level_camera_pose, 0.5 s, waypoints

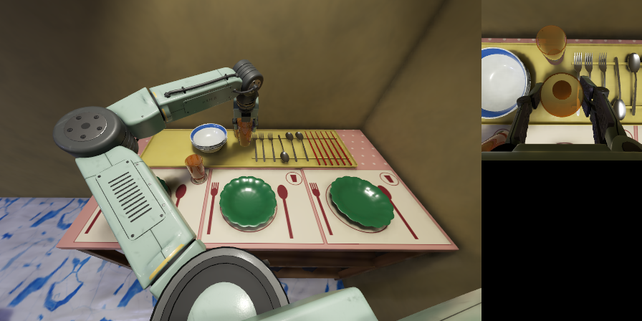R 18 393 564, 0 91 40, 100 0 0, 62. Base. Head -14 47. Camera 533, 0 73 68, 100 0 0
R505598391500591540600500500062 B500500500 E500500

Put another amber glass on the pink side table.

R543598360500592540600500500053
